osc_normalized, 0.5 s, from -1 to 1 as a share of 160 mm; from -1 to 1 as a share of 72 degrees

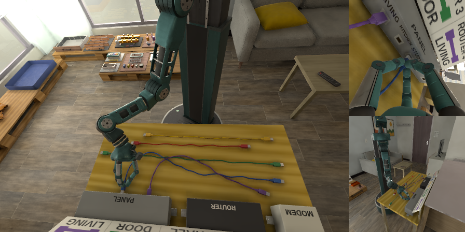R 615 73 46, 73 42 -53, 66 -62 42, 6, tips 0 -15 152, 2 1 150, -14 8 152. Base. Camera 574 367 684, -42 -39 -82, -57 82 -10

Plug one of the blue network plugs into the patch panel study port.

[0.041, 0.020, 0.000, 0.000, 0.000, 0.000, 1.00, -0.006, 0.005, 0.000, 0.006, 0.000, 0.002, 0.000, 0.000, 0.000, 0.000, 0.000, 0.000]
